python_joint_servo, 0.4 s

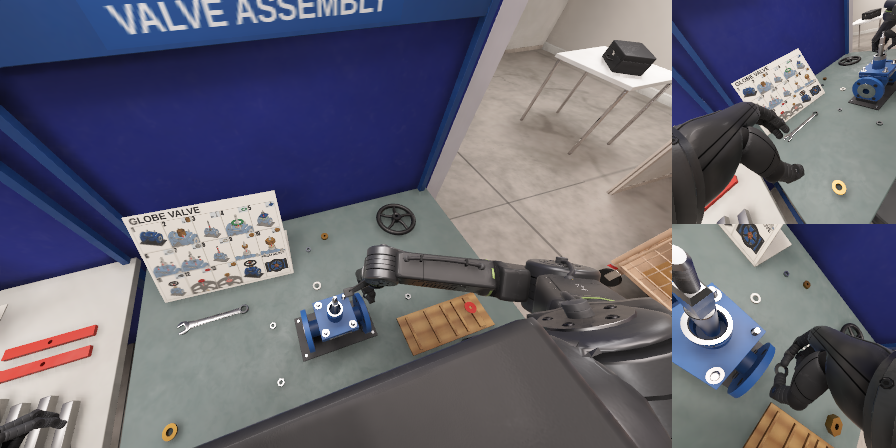R joints 21 50 -62 121 28 -81 63, 330 -179 156, -40 -4 -91, 91 -1 -40, 5, tips 15 26 90, 16 49 92, 6 38 53, -8 36 48, -18 35 43. L joints -54 36 51 106 107 -71 -51, 225 444 260, 0 -40 -92, -93 34 -14, 47, tips 13 -10 104, 20 -69 105, 5 -69 105, -8 -34 55, -18 -33 50. Torso joints 941. Base. Head -18 53. Camera 121 -22 803, 57 -19 -80, -31 -95 0
right.servo_j([0.363, 0.875, -1.075, 2.116, 0.490, -1.418, 1.096])
right.gripper.move(0.005)
right.move_thumb(0.015, 0.026, 0.090)
right.move_index(0.016, 0.049, 0.092)
right.move_middle(0.006, 0.038, 0.053)
right.move_ring(-0.008, 0.036, 0.048)
right.move_little(-0.018, 0.035, 0.043)
left.servo_j([-0.935, 0.624, 0.888, 1.857, 1.868, -1.237, -0.896])
left.gripper.move(0.047)
left.move_thumb(0.013, -0.010, 0.104)
left.move_index(0.020, -0.069, 0.105)
left.move_middle(0.005, -0.069, 0.105)
left.move_ring(-0.008, -0.034, 0.055)
left.move_little(-0.018, -0.033, 0.050)
torso.move(0.941)
base.move(0.000, 0.000, 0.000)
head.move(-0.317, 0.924)

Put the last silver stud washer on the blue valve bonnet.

right.servo_j([0.601, 0.747, -1.285, 1.975, 0.615, -1.366, 1.022])
right.gripper.move(0.000)
right.move_thumb(0.015, 0.032, 0.087)
right.move_index(0.017, 0.041, 0.088)
left.servo_j([-0.934, 0.623, 0.886, 1.855, 1.869, -1.237, -0.899])
left.gripper.move(0.046)
left.move_thumb(0.013, -0.009, 0.104)
left.move_middle(0.005, -0.068, 0.105)
left.move_ring(-0.008, -0.034, 0.056)
left.move_little(-0.017, -0.032, 0.050)
